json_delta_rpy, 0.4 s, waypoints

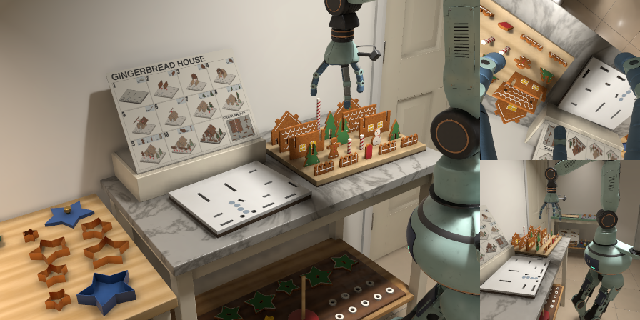R 291 -180 1137, 1 0 -100, 62 78 0, 133, tips 0 -75 147, 65 37 147, -65 37 147. Camera 101 1226 1628, 30 -85 -44, -95 -31 -5

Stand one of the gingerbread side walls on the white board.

{"arm": {"position": {"x": 42.3, "y": -43.5, "z": -31.8}, "rotation": {"roll": 0.1, "pitch": 0.0, "yaw": -28.1}, "grip": 0.73, "thumb": {"thumb_x": 0.0, "thumb_y": 11.9, "thumb_z": -0.6}, "index": {"index_x": -16.0, "index_y": -8.7, "index_z": -0.6}, "middle": {"middle_x": 16.0, "middle_y": -8.7, "middle_z": -0.6}}}
